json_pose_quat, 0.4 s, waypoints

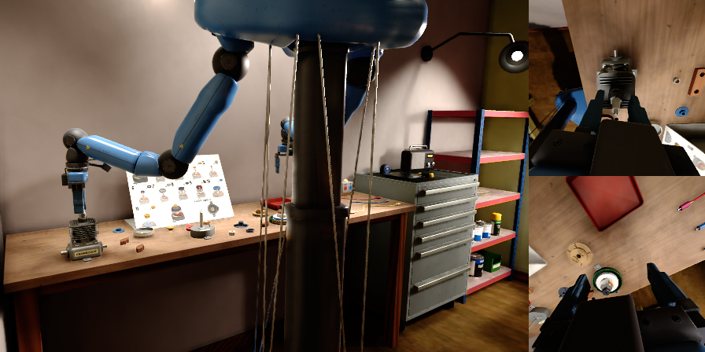R 635 -142 215, 0 0 -100, 0 -100 0, 94. L 208 696 166, 0 0 -100, 99 11 0, 40. Base. Camera -1098 384 464, 96 -23 -15, -23 -97 1
{"right": {"position": [0.635, -0.142, 0.215], "rotation": [0.000, 1.000, 0.000, 0.000], "gripper": 0.094}, "left": {"position": [0.208, 0.696, 0.166], "rotation": [0.002, -0.668, -0.744, 0.000], "gripper": 0.040}, "base": [0.000, 0.000, 0.000]}

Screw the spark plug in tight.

{"right": {"position": [0.636, -0.142, 0.215]}, "left": {"position": [0.202, 0.759, 0.205], "gripper": 0.060}}
